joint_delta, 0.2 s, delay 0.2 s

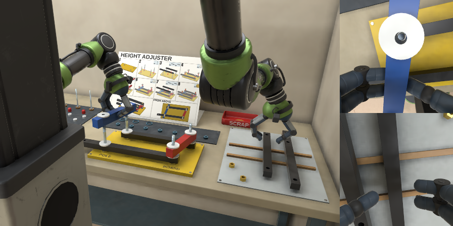R joints 13 22 66 -34 -81 -99, 587 -389 60, 0 9 -100, 1 100 9, 43, tips 0 -31 130, 12 30 130, -12 29 130. L joints -6 8 96 36 -107 89, 496 126 118, 3 9 -100, -29 -95 -10, 20, tips 0 18 128, 12 -18 130, -12 -18 130. Torso joints 734. Base. Camera -316 -300 496, 89 25 -38, 28 -96 2

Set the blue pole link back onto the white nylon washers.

R500500500500500500499t500500500i500499500m500500500 L500498488497512490485t500489494i500508496m500509496 B500500500
